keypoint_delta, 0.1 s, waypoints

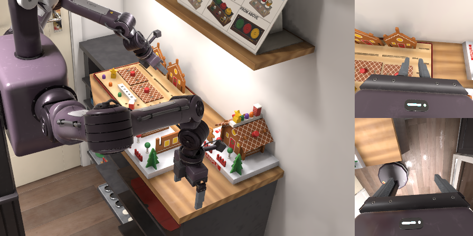R 88 977 977, 0 100 0, 48 0 -88, 110. L -1 1009 1701, 55 77 34, 52 0 -85, 24. Base. Camera 1169, 3 59 80, 100 -6 0

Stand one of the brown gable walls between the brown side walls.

R500500499 L513490544502499502502499502 B501500500
